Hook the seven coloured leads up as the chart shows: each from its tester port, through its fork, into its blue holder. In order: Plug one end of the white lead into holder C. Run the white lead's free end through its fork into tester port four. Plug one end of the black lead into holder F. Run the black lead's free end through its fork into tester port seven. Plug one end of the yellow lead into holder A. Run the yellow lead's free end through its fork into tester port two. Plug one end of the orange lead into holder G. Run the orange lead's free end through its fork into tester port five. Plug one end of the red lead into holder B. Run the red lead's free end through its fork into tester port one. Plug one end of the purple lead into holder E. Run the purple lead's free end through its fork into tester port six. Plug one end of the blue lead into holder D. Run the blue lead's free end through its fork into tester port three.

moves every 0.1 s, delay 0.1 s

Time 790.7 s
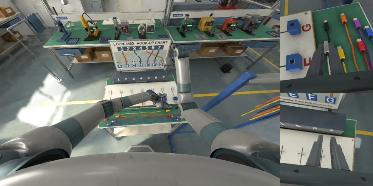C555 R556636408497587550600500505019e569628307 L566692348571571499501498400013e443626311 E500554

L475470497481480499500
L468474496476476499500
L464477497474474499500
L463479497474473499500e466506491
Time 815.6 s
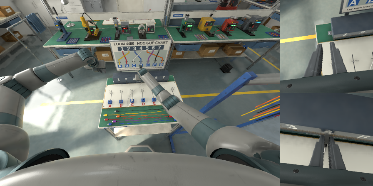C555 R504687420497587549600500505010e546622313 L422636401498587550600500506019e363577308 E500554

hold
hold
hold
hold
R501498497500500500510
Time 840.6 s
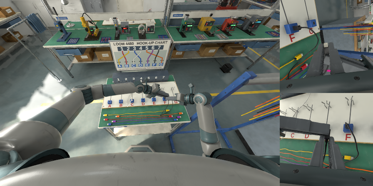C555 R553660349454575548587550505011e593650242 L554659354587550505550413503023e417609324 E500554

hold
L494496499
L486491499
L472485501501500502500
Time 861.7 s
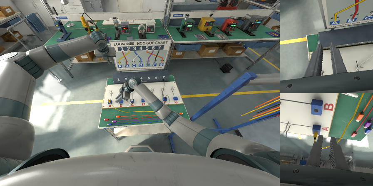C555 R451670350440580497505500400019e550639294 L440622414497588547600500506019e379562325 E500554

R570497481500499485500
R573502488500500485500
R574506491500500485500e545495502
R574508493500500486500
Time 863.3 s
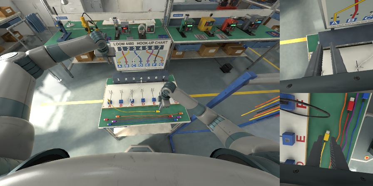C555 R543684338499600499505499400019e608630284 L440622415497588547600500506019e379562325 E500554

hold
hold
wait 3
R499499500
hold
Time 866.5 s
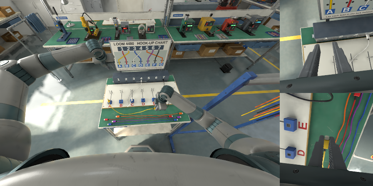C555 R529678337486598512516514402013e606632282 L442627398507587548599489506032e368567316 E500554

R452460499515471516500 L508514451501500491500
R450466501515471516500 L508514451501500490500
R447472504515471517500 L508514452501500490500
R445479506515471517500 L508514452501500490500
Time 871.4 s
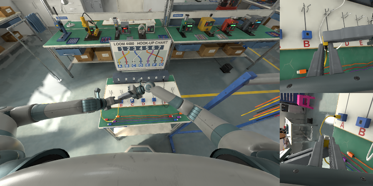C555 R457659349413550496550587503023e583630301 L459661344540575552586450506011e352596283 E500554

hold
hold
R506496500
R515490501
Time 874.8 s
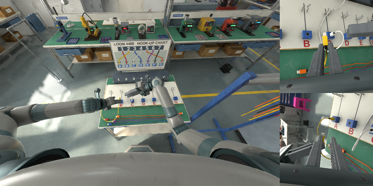C554 R472653353416554500554584506019e561647280 L459661344540576552587450506011e353596284 E500554

R530499512510505492500 L489500509500500505500
R542500518513506488500 L482500515499500509500
R554500524517508484500e531497499 L469501527499500515500
R563501528521510481500 L457501538499501521500
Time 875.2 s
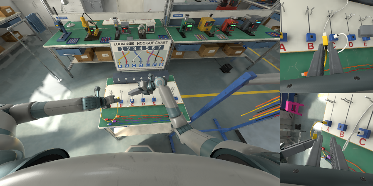C554 R482653357423562512563576512019e569647280 L454661348534578552590457506011e352592287 E500554

R568501531523511479500 L448502545498501525500
R569501531523511479500 L447502547498501526500
R563500529521510481500 L455504544498500522500
R555499524518509484500 L465506539499500517500e513492523
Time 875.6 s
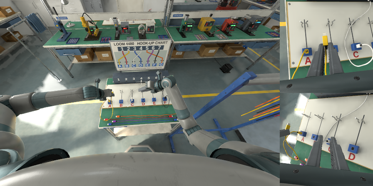C555 R505654368443572538582554520019e582646276 L437662364512586550598483505011e355585295 E500554

R541499518514507488500 L476506531500500512500e511495518
R529499513510505491500 L484505521500500508500
R516499507 L492502511
R508499502 L496500504
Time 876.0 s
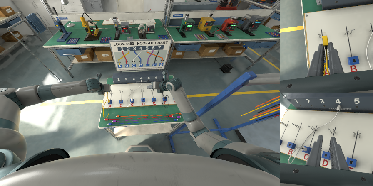C555 R519654374457573553590538521019e587645274 L429665374500587549600497505011e357584300 E500554

hold
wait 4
R500499499
R499499499 L501499499
hold
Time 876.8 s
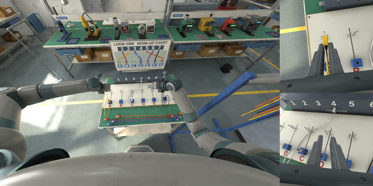C555 R520654374458573554591537521019e588645274 L428665375499587550600498505011e358584300 E500554

hold
hold
Re495502501
Re483506497
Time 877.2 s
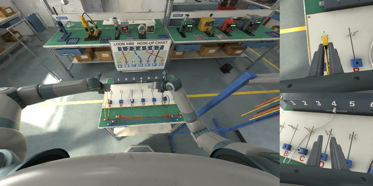C555 R519654374458573554591537521019e587645274 L428665375499587550600498505011e358584300 E500554

Re471511493
Re462512491
Re458512491
Re456510492
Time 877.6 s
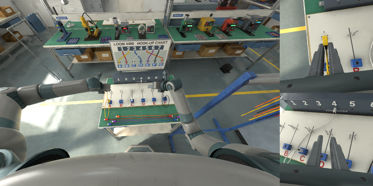C555 R519654374457572554590537521019e576649271 L428665375499587550600498505011e358584300 E500554

Re458508493
hold
hold
R502500499
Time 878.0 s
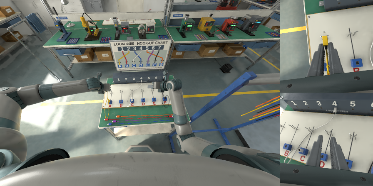C555 R519654374457572554590537521019e566651269 L428665375499587550600498505011e358584300 E500554

hold
hold
hold
R507498503501501498500 L500502504
R515496508503502495500 L498506510500500501500
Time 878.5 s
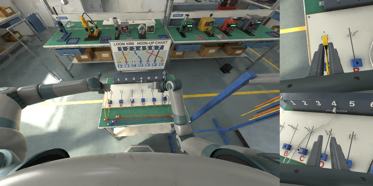C555 R520654374458573554591537521019e566652269 L428665375499587550600498505011e358584300 E500554

R527494515506503492500e509497506 L497511520500500502500
R538492522508505490500 L496516529
R547487531507506488500 L496522536
R551481538505506487500 L497527538
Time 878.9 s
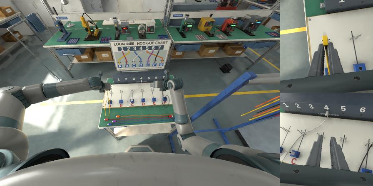C555 R529652380467572561594527519019e570650272 L427670383498587549600499505011e362586304 E500554

R549474543501505487500 L498530532e522513516
R546469544498505489500 L499531524e520513513
R541465544494504490500 L499529516
R538463544492504492500 L499526511
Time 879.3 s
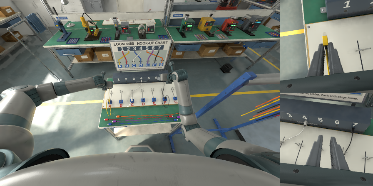C555 R545644395482576563598513513019e576641288 L426681393498587549600500505011e369591308 E500554

R536462544491503493500 L500522510
R536462544490503493500 L500520509
R534463542490503493500 L500518509
R531466538491503494500 L501515509
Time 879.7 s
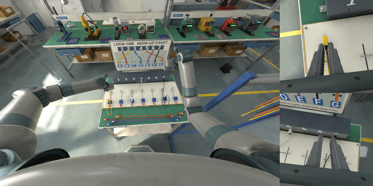C555 R557633408490583555599506509019e579628304 L426688397498587549600499505011e372594309 E500554

R525472530493502495500 L509509508
R518479521496502496500 L518502507
R511487511498501498500 L529497506
L539495507e528504519
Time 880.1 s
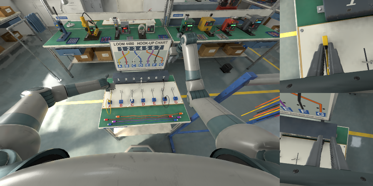C555 R566623420497588547600500506019e581610319 L429692400498587549600499505011e378598311 E500554

L546495507e534505522
L550496507e538507522
L552496507e540508520
L552496508e541507519
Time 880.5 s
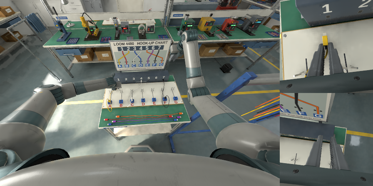C555 R567622421497589546600500506019e581610320 L445691403498587549600500505011e389599318 E500554

L547496510
L540498513
L528499515
L517500515
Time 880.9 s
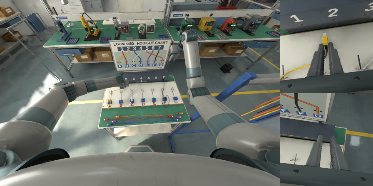C555 R567622421497588547600500506019e580610320 L460691407498587549600500505011e401601323 E500554

L507500511
hold
hold
hold
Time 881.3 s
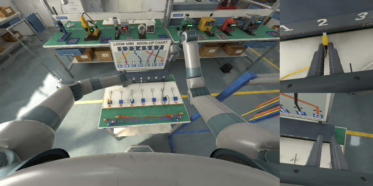C555 R567622421497588547600500506019e580610320 L463691410498587549600500505011e405601324 E500554

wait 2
L501497500500500501500
L502495502
L502495504
L500497505
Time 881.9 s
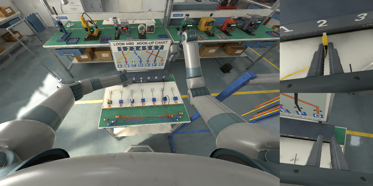C555 R567622421497588547600500506019e581610320 L463690411497587549600500505011e406601325 E500554

L499498506
L499498507501500500500
L500498508
L500498508
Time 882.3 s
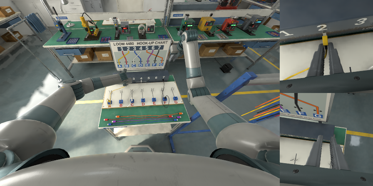C555 R567622421497588547600500506019e580610320 L463690413497587549600500505011e407601325 E500554

L499498510
L499498512
L499498513
hold
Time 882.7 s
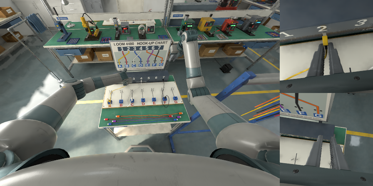C554 R567622422497588547600500506019e580610321 L463690415497587549600500505011e409601327 E500554

hold
hold
hold
L500498505
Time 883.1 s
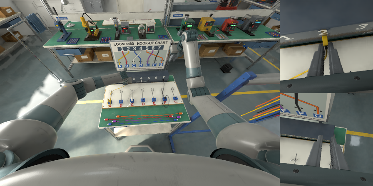C554 R567622422497588547600500506019e580610321 L463690416497587549600501506011e409600327 E500554

L500498503
L500499499
L501499497
hold
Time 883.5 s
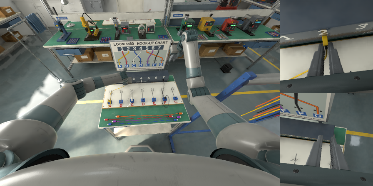C555 R567622421497588546600500506019e580610320 L463690415497587550600501505011e408601326 E500554

hold
hold
L501498497500500500510
L501498497500500500508
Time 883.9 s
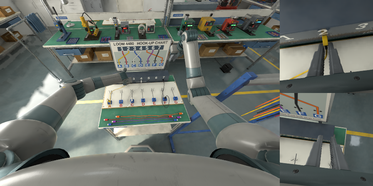C555 R567622421497588547600500506019e581610320 L463690415497587550600500505021e408601325 E500554

L500497498e503497503
L499489496e497493503
L500477493e491488503
L505464486500501500500e484484502
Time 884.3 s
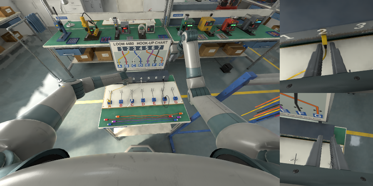C555 R567622421497588547600500506019e580610320 L463687414497586550600501505019e406598326 E500554

L512457480500503499500e483482503
L526458472501507499500
R500499499 L539464466501511499500
L549469462502514498500
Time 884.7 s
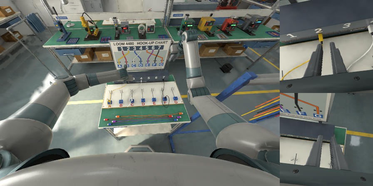C555 R567622421497588547600500506019e581610320 L471673406501586551600499499019e400593327 E500554

L553472462502516498500e505494505
L556476461502517498500e509495506
L558480460502518498500e512497506
L559485460502520498500e515499506
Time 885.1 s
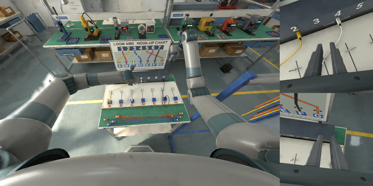C555 R567622421497588547600500506019e580610320 L489664392513584552598498479019e402592328 E500554

L561488460503521497500e518502505
L562493461503523497500e520504505
L563497461503524497500e522506504
L564500461503525497500e525506505
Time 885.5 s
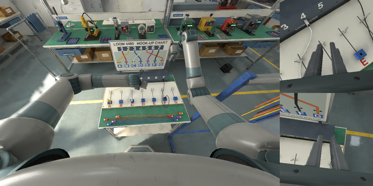C555 R567622421497588547600500506019e580610320 L508662381527582550590496457019e407592329 E500554

L563502462503525496500e527506505
L563502462503525496500e528505505
L563502461503525496500e531504505
L563502461504525496500e534502505
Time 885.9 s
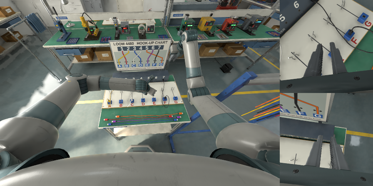C555 R567622421497588547600500506019e580610320 L530663368544579542574495432019e415594331 E500554

L563502462504525497500
L563503462504525497500
L562504462503525497500
L561510462503524497500
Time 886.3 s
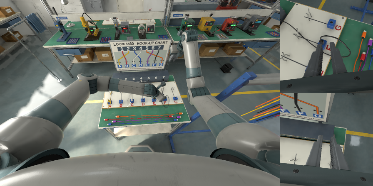C555 R567622421497588547600500506019e580610320 L555665353559575529547497412019e432595333 E500554

L558517463503523497500e547500500
L554527465503521497500e548504496
L548535468502519497500e548507493
L542540471502516497500e548509490
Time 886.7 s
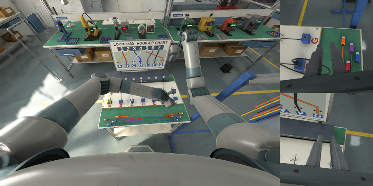C555 R567622421497588547600500506019e580610320 L574673341567573514522499403019e448596332 E500554

L536540474502514498500e546509488
L528533479502510498500e539506489
L520524485501507499500e530503491
L510512491501504499500e518500495
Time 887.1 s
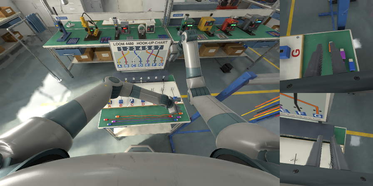C555 R566622421497588547600500506019e580610320 L585685333570571506508500400019e461599328 E500554

Le510499498
L499501498
hold
L499499499
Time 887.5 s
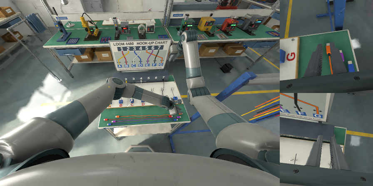C555 R566623421497588547600500506019e580610320 L586687332571571505507500400019e463600327 E500554

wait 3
R498498498 L498498498
L497498498
hold
R498498499
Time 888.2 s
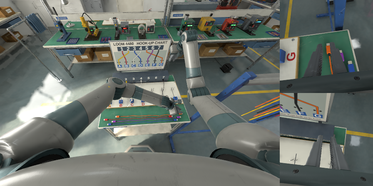C555 R566622421497588547600500506019e580610320 L586687332571571505507501400019e463600327 E500554

hold
hold
hold
L501506497499501500500
L503513496
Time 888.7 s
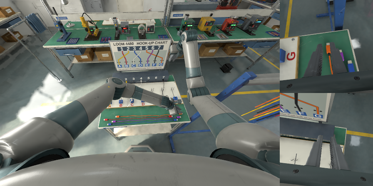C555 R566622421497588547600500506019e580610320 L586687332571571505507500400019e463600327 E500554

L505517496
L505518497
L504516498
L502514499e512505493
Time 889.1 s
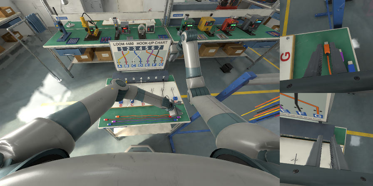C555 R566622421497588547600500506019e580610320 L588694332571571504506499400019e468601324 E500554

L501508498e508504495
Le505501498
L499500498e503499500
Le503497501
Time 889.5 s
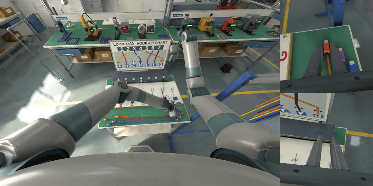C555 R566622421497588547600500506019e580610320 L588696332571571504506500400019e469603323 E500554

Le503498500
hold
hold
hold
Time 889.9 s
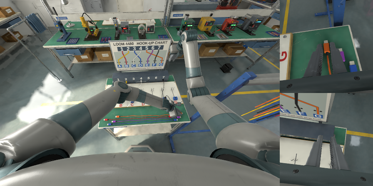C555 R566622421497588547600500506019e580610320 L588697332571571504506500400019e469603323 E500554

L498499498500500500481
hold
hold
hold
L499493498499499500500
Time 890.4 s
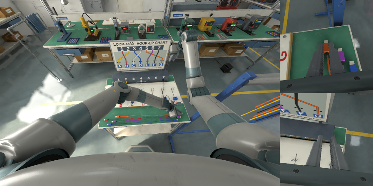C555 R566622421497588547600500506019e580610320 L588697332571571504506499400013e469603323 E500554

L499483498497497500500
L499472499493493499500
L498467500487487499500
L498468501481481498500
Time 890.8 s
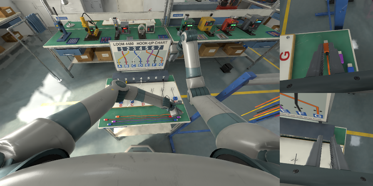C555 R566622421497588547600500506019e580610320 L588689332570571504514492401013e465602325 E500554

L498472502476477498500
L498477502474475498500
L498478503474474498500
L498479503474474498500
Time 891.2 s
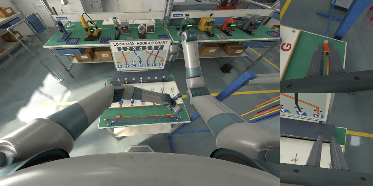C555 R566622421497588547600500506019e580610320 L588681333570571503540464416013e460605325 E500554

L497479503474474498500
L497479504474474498500
L497479503474474498500
L498479505475473498500e495510495
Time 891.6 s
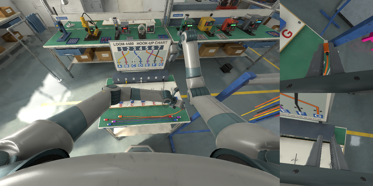C555 R566622421497588547600500506019e580610320 L587674335570571503561441447013e457610322 E500554

L497481505474473498500
L497482507474474498500
L497484510474474498500
L497485512474474498500
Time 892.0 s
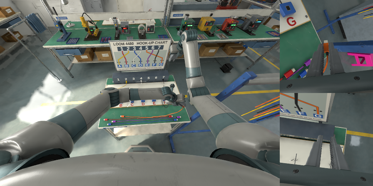C555 R566622421497588547600500506019e580610320 L587668337571571503571430490013e455613320 E500554

L497487515475473498500
L497489518474473498500e504506495
L497492521474474498500e505504496
L496494524474474498500e506503496
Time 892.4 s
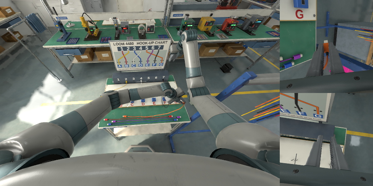C555 R566622421497588547600500506019e580610320 L586664344571571503566433534013e456615318 E500554

L496495525475474498500e508503495
L495496526475473498500e509502496
L495496526475473498500
L496496526474473498500
